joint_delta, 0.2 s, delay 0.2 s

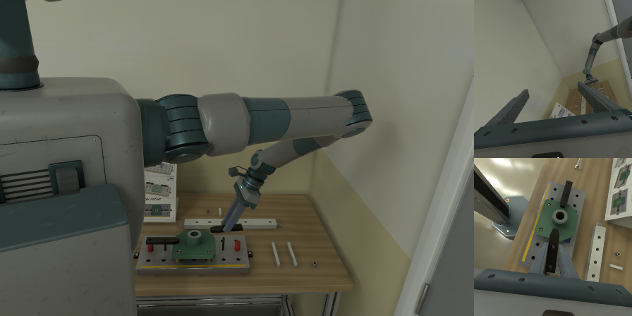R joints 52 92 -94 109 109 -38 102, 357 -499 124, 11 42 -90, 97 -26 0, 26. L joints 50 17 -6 106 101 -82 133, 596 49 616, 4 -100 -7, -94 -1 -35, 128. Torso joints 930. Base. Camera -497 -53 805, 80 -44 -41, -46 -89 6

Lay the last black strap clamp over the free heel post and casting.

R473498480509484578573490 B500500500
